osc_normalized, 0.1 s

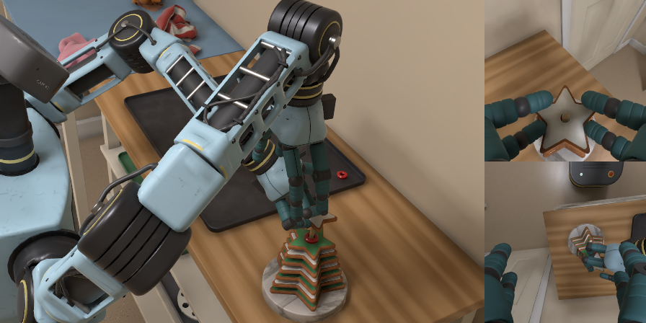R 398 -259 370, 0 0 -100, 0 100 0, 112, tips 19 -66 131, 19 66 131, -19 66 131, -19 -66 131. L 516 -173 196, 62 -40 -67, -54 -84 0, 24, tips 19 22 109, 19 -19 109, -19 -28 113, -19 27 112. Base. Camera 73 -852 912, 31 73 -61, 93 -37 4

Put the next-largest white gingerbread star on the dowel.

[0.000, 0.000, 0.000, 0.000, 0.000, 0.000, -1.00, 0.000, 0.000, 0.000, 0.000, 0.000, 0.000, 0.000, 0.000, 0.000, 0.000, 0.000, 0.000, -0.002, -0.002, -0.060, 0.000, 0.000, 0.000, 0.57, 0.000, 0.000, 0.000, 0.000, 0.000, 0.000, 0.000, 0.000, 0.000, 0.000, 0.000, 0.000, 0.000, 0.000, 0.000]
